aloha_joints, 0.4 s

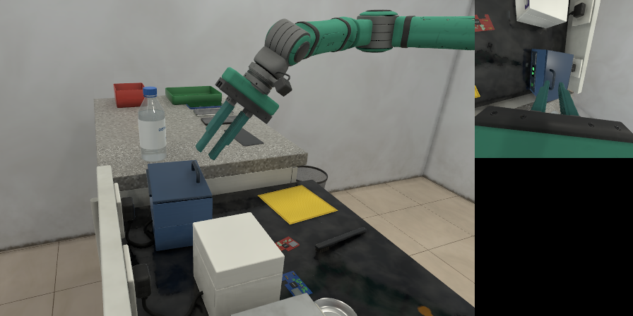R joints -26 88 -92 92 -115 58 -49, 297 747 183, 5 59 -80, 8 80 59, 24. Camera -357 949 462, 85 -35 -40, -37 -93 4
[-0.457, 1.530, -1.614, 1.614, -2.014, 1.017, -0.848, 0.19]

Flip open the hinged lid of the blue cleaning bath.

[-0.499, 1.498, -1.634, 1.534, -2.024, 0.978, -0.886, 0.19]
